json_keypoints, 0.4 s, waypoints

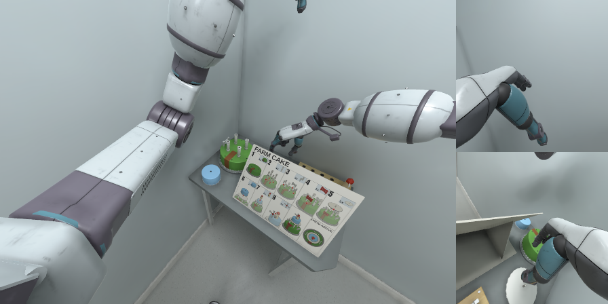R 664 -178 177, 5 9 -99, 1 100 9, 46, tips 22 13 154, 21 104 155, 8 54 92. L 732 -119 719, 38 -55 -74, -79 22 -57, 119, tips 22 14 152, 30 -130 154, 6 -130 154. Base. Camera 123 10 688, 70 9 -71, 13 -99 0
{"right": {"points": [657.4, -188.1, 296.5, 663.5, -210.3, 174.2, 664.0, -144.7, 180.1], "thumb": [21.5, 12.5, 153.5], "index": [21.1, 103.6, 154.8], "middle": [8.4, 54.1, 92.4]}, "left": {"points": [687.1, -53.0, 808.5, 677.4, -103.9, 679.9, 787.4, -134.9, 759.0], "thumb": [21.5, 13.6, 151.9], "index": [29.9, -129.6, 153.6], "middle": [5.8, -130.1, 154.5]}, "base": [0.0, 0.0, 0.000]}

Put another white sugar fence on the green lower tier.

{"right": {"points": [616.5, -297.3, 220.1, 591.3, -317.2, 99.8, 620.9, -258.1, 102.0], "thumb": [21.6, 12.6, 153.5], "index": [21.2, 103.8, 154.8], "middle": [8.4, 54.1, 91.7]}, "left": {"points": [687.1, -53.1, 808.4, 677.4, -103.9, 679.7, 787.4, -135.0, 758.8], "thumb": [21.3, 13.5, 151.9], "index": [29.9, -129.5, 153.6]}}
